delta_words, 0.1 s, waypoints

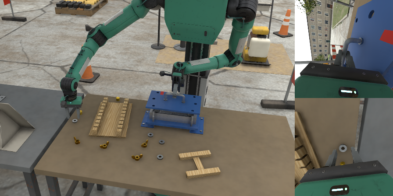R -408 989 1377, 0 100 -1, -100 0 0, 46. L 159 841 1381, -16 26 -95, 5 97 26, 14. Base. Camera 1879, 1 53 85, 100 -1 0

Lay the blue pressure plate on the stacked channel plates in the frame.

R away 1 L left 1 up 2 away 2 tipnear 2 close 14 B500499500
